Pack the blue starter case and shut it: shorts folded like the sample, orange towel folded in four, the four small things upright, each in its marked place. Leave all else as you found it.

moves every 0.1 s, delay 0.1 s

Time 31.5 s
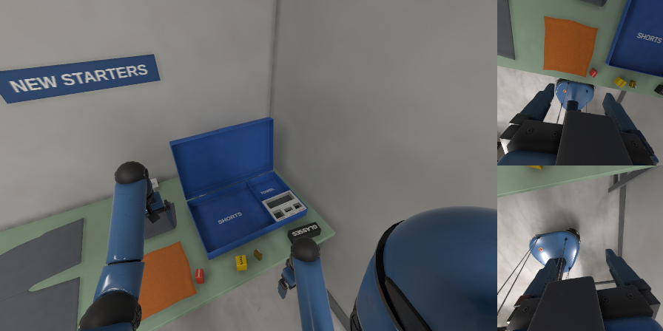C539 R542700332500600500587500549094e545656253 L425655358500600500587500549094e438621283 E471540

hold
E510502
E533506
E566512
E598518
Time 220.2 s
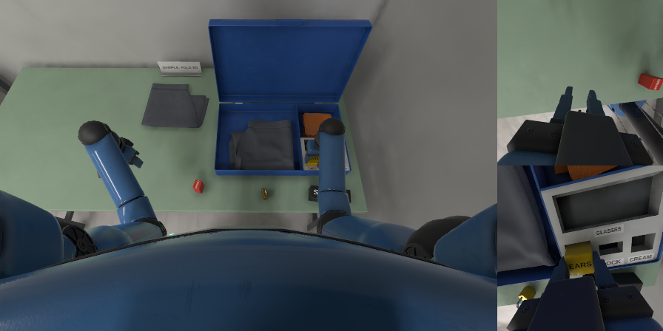C566 R569709352500600500600500500045e560645273 L397688338500600508594503466029e438645266 E500566

hold
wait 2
R500502500500500500513
R500500500
R500491499
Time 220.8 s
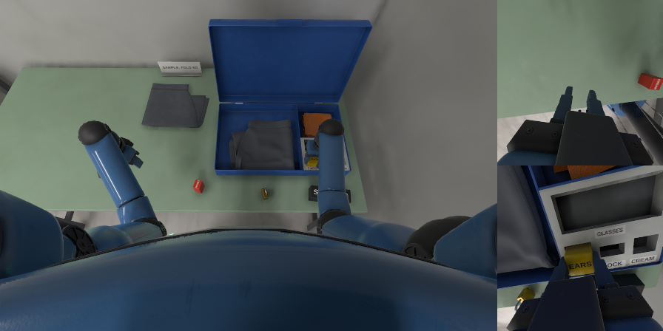C566 R570710352500600500600500500045e560645273 L397688338500600509594503466029e438645267 E500566

R500481500
R500474500
R500473499
R500483499
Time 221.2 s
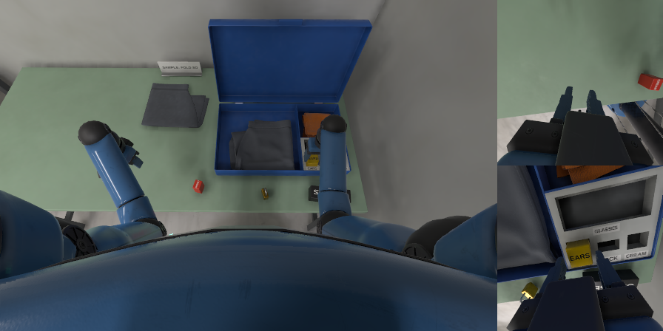C566 R569701352500600500600500500058e560645272 L397688338500600508594503466029e438645266 E500566

hold
hold
hold
R488500493500498500497
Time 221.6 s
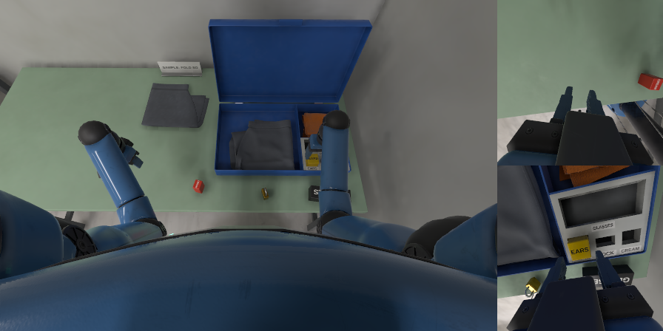C566 R569699352500600500600500500058e560645273 L397688338500600508594503466029e438645266 E500566

R476500485500497500495
R472500481500496500500
R471500481500496500497
R471500482500496500500
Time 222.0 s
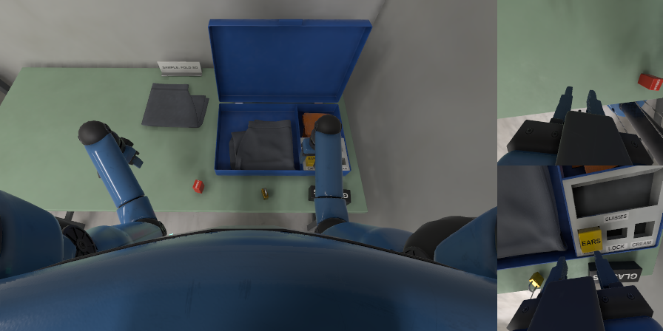C566 R560699346500600500600500505050e558647265 L397688338500600508594503466029e438645266 E500566

R472501483500496500497
R473501482500496501500
R473501482500496501497
R472500482500496500500
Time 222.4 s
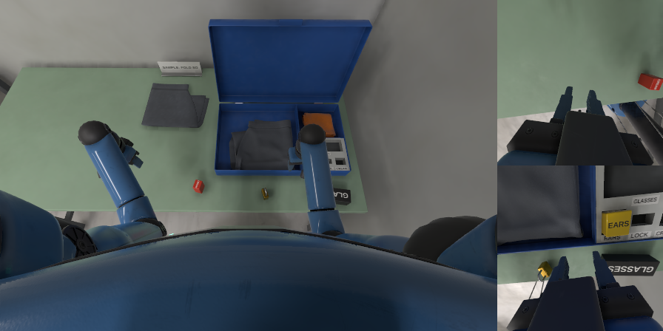C566 R547699337500600500599500511044e556648257 L397688338500600508594503466029e438645266 E500566

R471500482500496500500
R471500482500495501500
R473502483499495501496
R477505485499497500500
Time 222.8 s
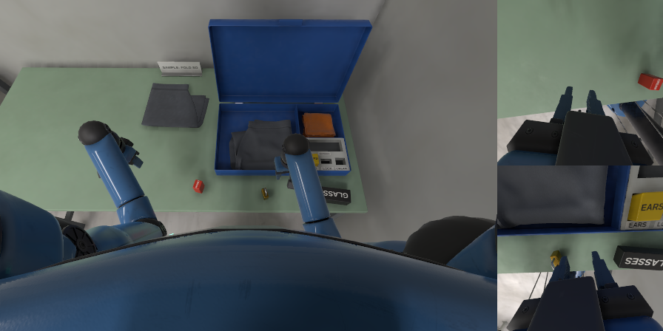C566 R535699330500600501598500518040e557648252 L397688338500600508594503466029e438645266 E500566

R481508486500497500500
R482510487500497501500
R482510488500497501496
R483510488500497500500
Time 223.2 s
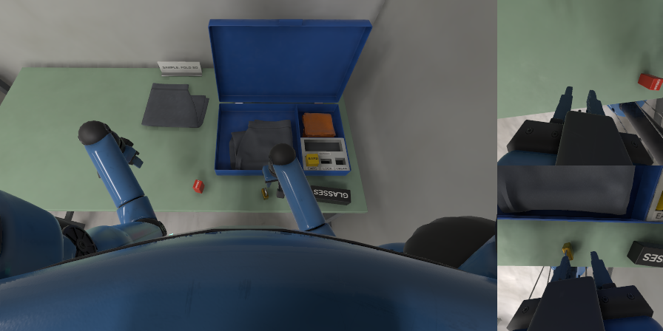C566 R526703323500600500597500523036e557648250 L397688338500600508594503466029e438645266 E500566

R484509488500497500500
R490505492
hold
hold
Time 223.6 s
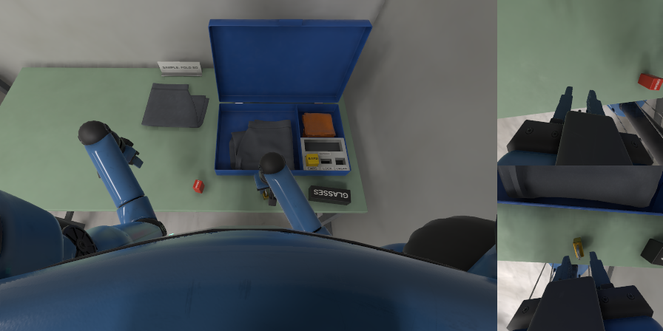C566 R520706319500600500597500526036e558648249 L397688338500600508594503466029e438645266 E500566

hold
R499511500500499500500
R499521499500498500500
R499519499500498500500
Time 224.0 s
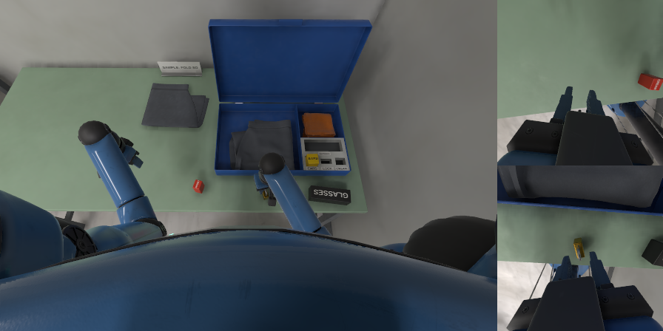C566 R520709319500600500596500527036e558648249 L397688338500600508594503466029e438645266 E500566

R500513499
R500511500
R500510500
R500510500
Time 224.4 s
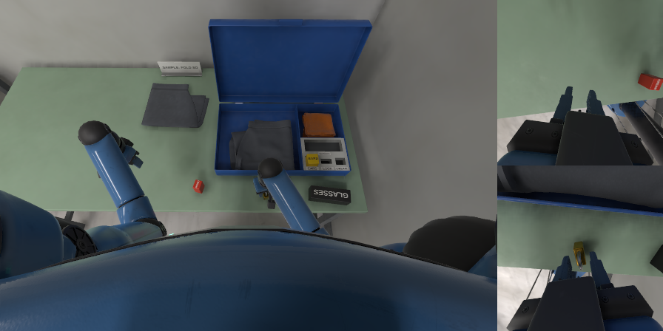C566 R520716319500600500596500528036e558648249 L397688338500600508594503466029e438645266 E500566

R500509500
R500506500
hold
hold
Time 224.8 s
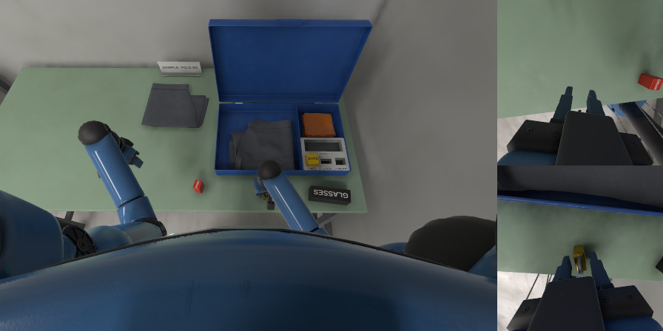C566 R520719319500600500596500528036e557648250 L397688338500600508594503466029e438645266 E500566

R501499499500500500464
hold
R500500500
hold
hold
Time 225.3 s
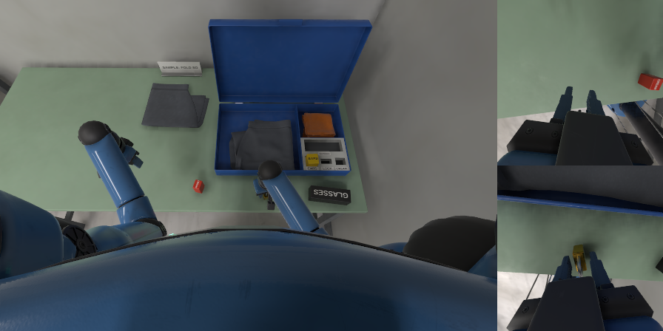C566 R520719319500600500596500528036e557648250 L397688338500600508594503466029e438645266 E500566

hold
hold
hold
hold
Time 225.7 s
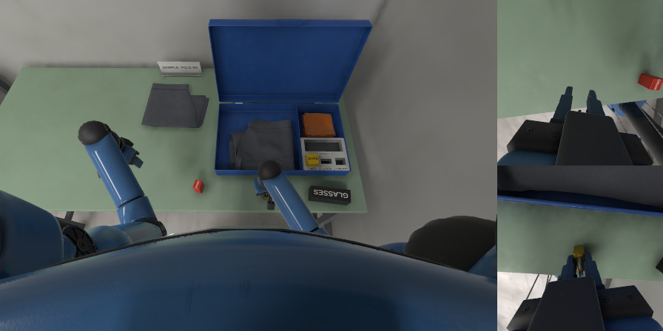C566 R520719319500600500596500528020e557648249 L397688338500600508594503466029e438645266 E500566

hold
R500489500
R501478500
R501475500
R502475501500499500500
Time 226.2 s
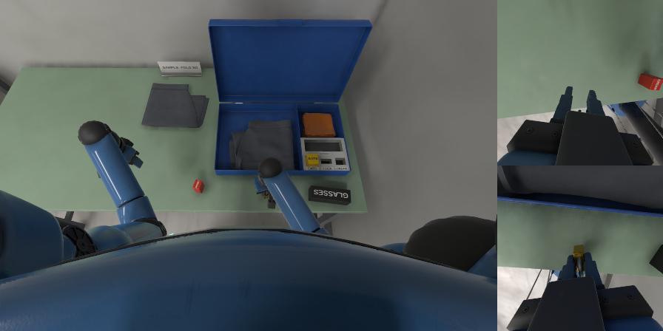C566 R520712319500600500596500528020e558648249 L397688338500600508594503466029e438645266 E500566

R511475507500495500500
R520476512500491500500
R523476513500490500500
R523478513500489500500
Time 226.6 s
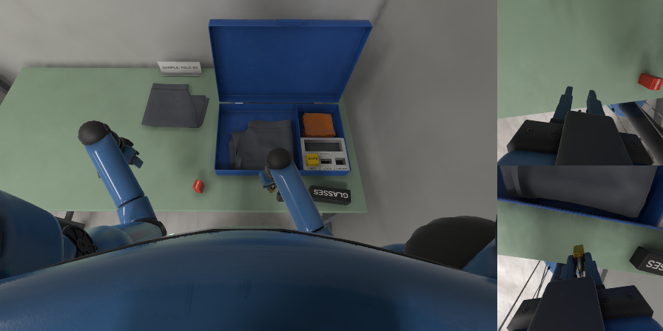C566 R527701323500600500592500538020e558648249 L397688338500600508594503466029e438645266 E500566

R523486512500488499500
R522495511500487499500
R522498511500487500500
R522499511500487500500
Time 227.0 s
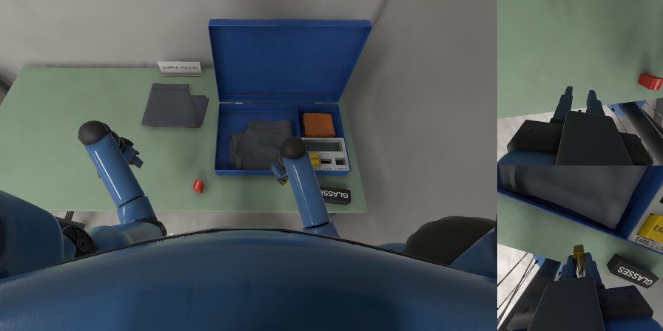C566 R537697329499600500583500556020e557648252 L397688338500600509594503466029e438645266 E500566

R522499511500487499500
R522499510500487499500
R522498510500487500500
R521498511500487500500
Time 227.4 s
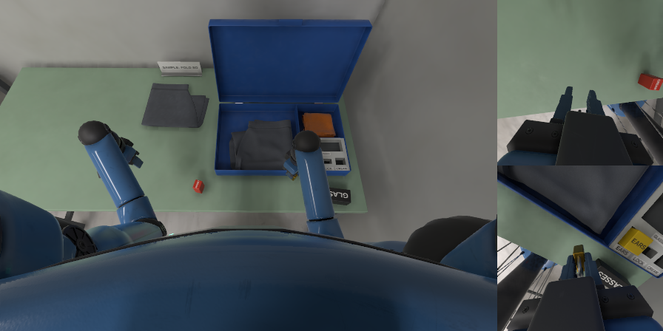C566 R547697334500600500570500571020e557648255 L397688338500600508594503466029e438645266 E500566

R521499511500487500500
R522499511500487500500
R522498511500487500500
R522498510500487499500
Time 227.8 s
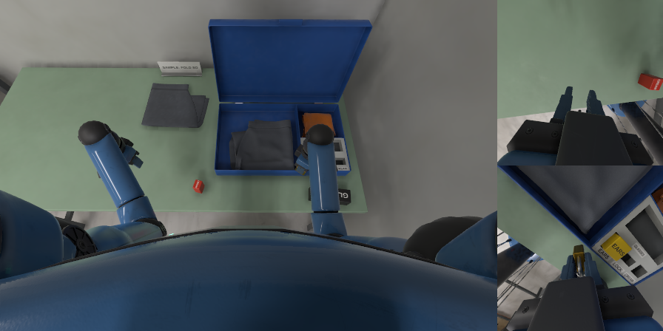C566 R557697339499600499554501584020e558647260 L397688338500600508594503466029e438645266 E500566

R522498511501487499500
R522499511501487500500
R521498510500488500500
R521498511500488500500
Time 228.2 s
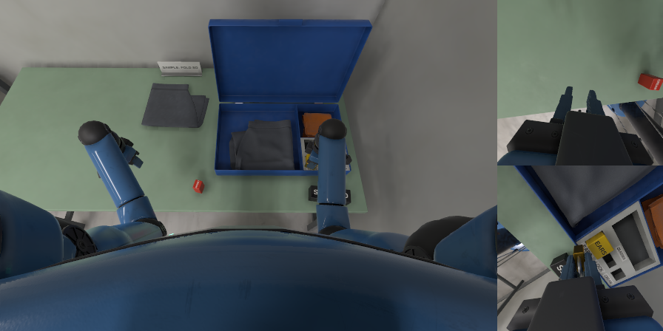C566 R567696344499600500537500593020e559647265 L397688338500600509594503466029e438645266 E500566

R522498511500487500500
R522498511500487499500
R522498511500487499500
R521500510500487500500
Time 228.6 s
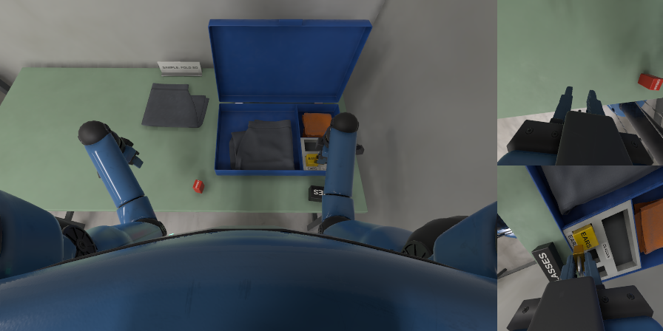C566 R576696349500600500517500599020e562645271 L397688338500600508594503466029e438645266 E500566

R516505507500491500500
R511511505500494500500
R508513504501495500500
R508513503501496500500
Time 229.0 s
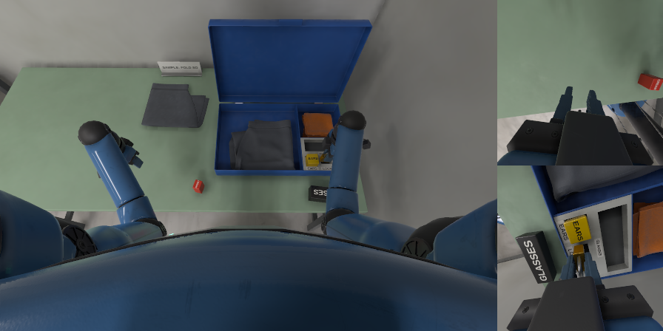C566 R582700352499600500505500600020e564644274 L397688338500600508594503466029e438645266 E500566

R509514503500496500500
R508513503500496500500
R505507502
hold
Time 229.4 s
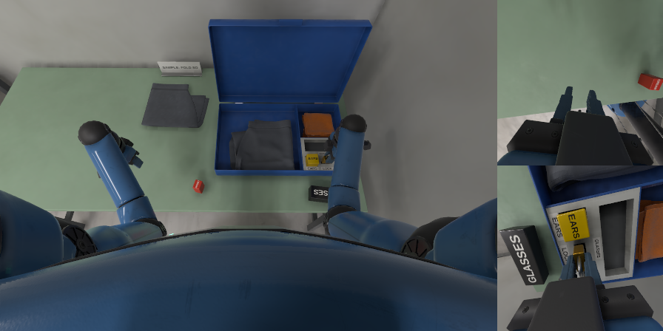C566 R585705353499600500500500600020e565644276 L397688338500600508594503466029e438645266 E500566

hold
hold
hold
R499500501500499500500
R498500501
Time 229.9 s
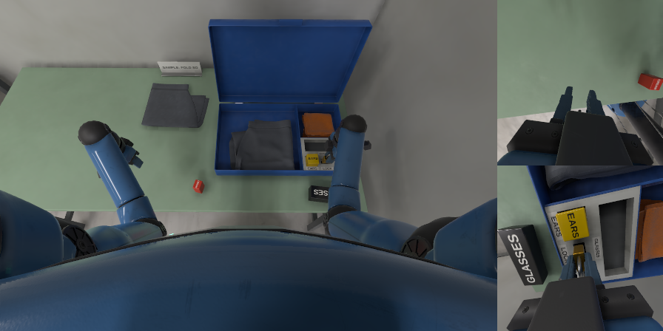C566 R585705353500600500500500600020e565644276 L397688338500600508594503466029e438645266 E500566

R498500501
R499501500
R500503500
R500504499
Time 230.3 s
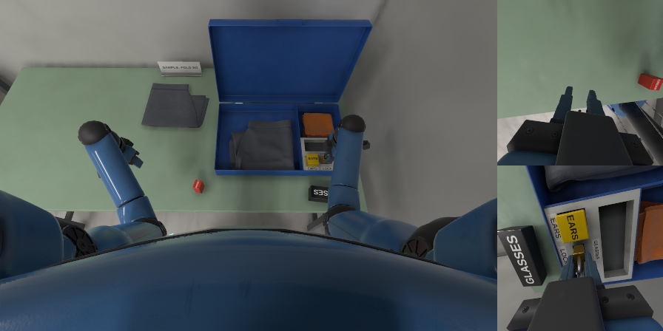C566 R585706353499600500500500600020e565644276 L397688338500600508594503466029e438645266 E500566

hold
R500500500
hold
hold
R500502500
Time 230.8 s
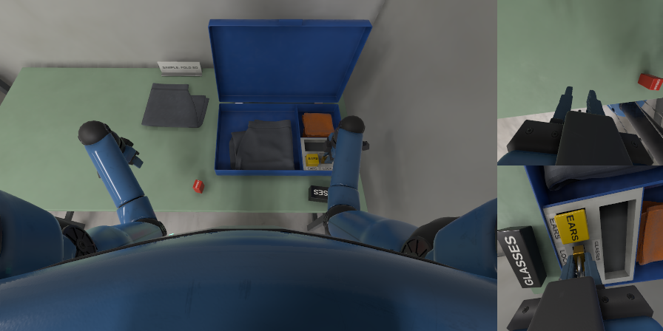C566 R585707353499600500500500600020e565644276 L397688338500600508594503466029e438645266 E500566

R500505500
R500507499
R500507499
R500506500
